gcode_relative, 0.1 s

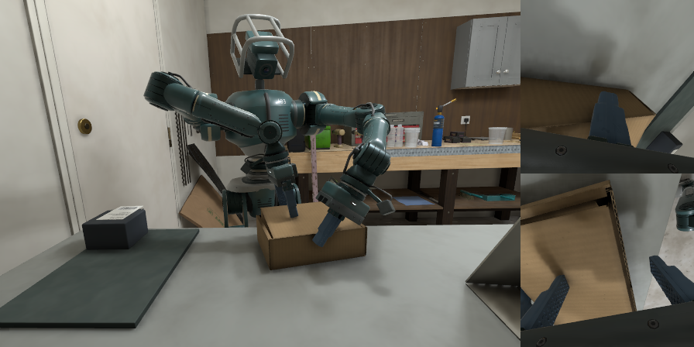R 443 -30 98, 7 18 -98, -100 5 -6, 98. L 591 -4 68, -1 -57 -82, 18 -81 56, 0. Base. Camera 1080 -237 331, -96 20 -20, 22 98 -4

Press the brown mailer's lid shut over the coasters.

T1 G91 G1 X-0.6 Y0.2 Z-3.7 A0.0 B0.0 C0.0 S97.9
